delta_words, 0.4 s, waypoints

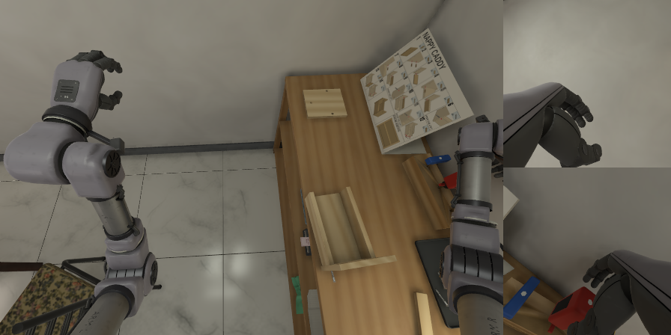R 683 602 268, 0 100 -8, 100 1 9, 66, tips 15 6 125, 24 87 126, 5 87 126, -14 88 121, -36 87 110. L -294 357 362, -4 67 74, -9 74 -67, 36, tips 15 -22 124, 23 -72 125, 5 -72 126, -13 -72 122, -33 -73 110. Base. Head 0 66. Camera 1608, 0 91 41, 100 0 0

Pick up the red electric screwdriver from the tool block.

R down 53 tipaway 0 close 1t500500500i500499500m500500500r500500500l500500500 L right 0 close 1t500501500i500500500m500500499r500500500l500500500
